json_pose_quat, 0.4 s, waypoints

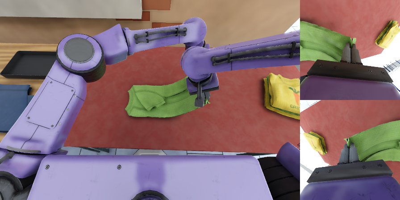R 363 -225 186, -1 -47 -88, 2 88 -47, 6. L 495 -233 186, -2 -47 -88, -3 -88 47, 7. Base. Head 0 62. Camera 115 0 618, 47 0 -88, 0 -100 0
{"right": {"position": [0.363, -0.225, 0.186], "rotation": [0.003, -0.013, -0.970, 0.243], "gripper": 0.006}, "left": {"position": [0.495, -0.233, 0.186], "rotation": [0.242, 0.970, -0.015, -0.005], "gripper": 0.007}, "base": [0.000, 0.000, 0.000], "head": [0.001, 1.081]}

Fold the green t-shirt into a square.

{"right": {"rotation": [0.003, -0.013, -0.970, 0.244], "gripper": 0.005}, "left": {"position": [0.494, -0.233, 0.185], "rotation": [0.243, 0.970, -0.015, -0.005], "gripper": 0.006}, "head": [-0.001, 1.081]}
